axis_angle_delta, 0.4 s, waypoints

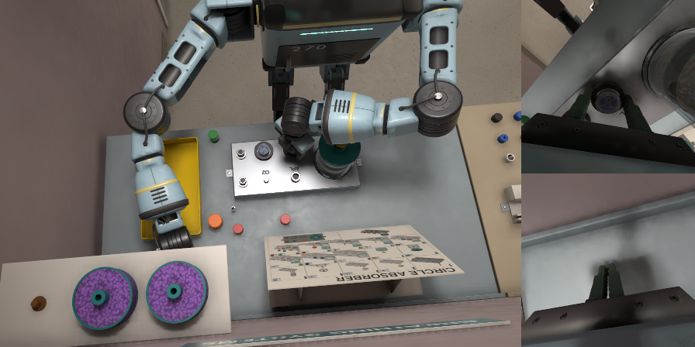R 685 -413 33, 42 1 -91, 1 -100 0, 5. L 319 -105 63, 0 1 -100, 82 57 1, 55. Base. Camera 736 -205 1133, -31 0 -95, 7 100 -2

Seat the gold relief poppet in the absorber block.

right position: 0.0 0.0 -0.1; rotation: 0.46 0.89 0.03 0.2; gripper: 0.0
left position: 0.0 -0.1 0.0; rotation: 0.00 0.01 -1.00 50.6; gripper: 4.8
base: 0.0 0.0 0.0
